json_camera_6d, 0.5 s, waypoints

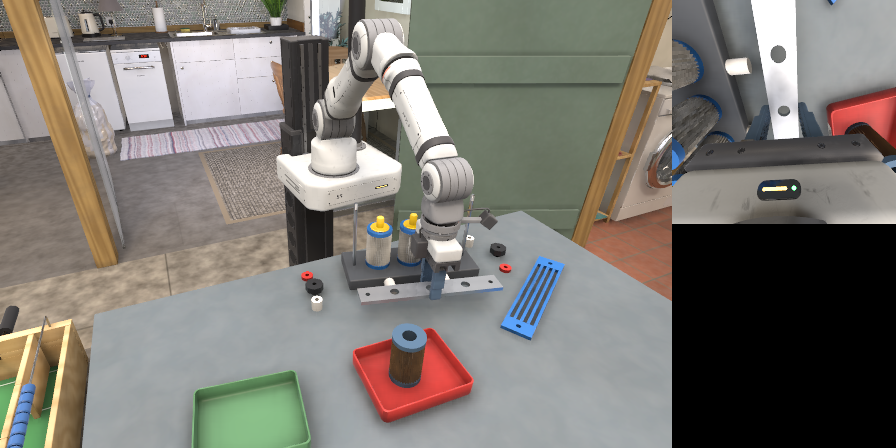R 184 119 823, -1 86 51, 16 50 -85, 40. Camera 583, 0 -86 -51
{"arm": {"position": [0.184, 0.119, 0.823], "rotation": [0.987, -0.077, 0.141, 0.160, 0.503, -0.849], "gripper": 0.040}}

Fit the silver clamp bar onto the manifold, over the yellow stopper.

{"arm": {"position": [0.176, -0.006, 0.807], "rotation": [0.987, -0.077, 0.140, 0.160, 0.504, -0.849], "gripper": 0.001}}
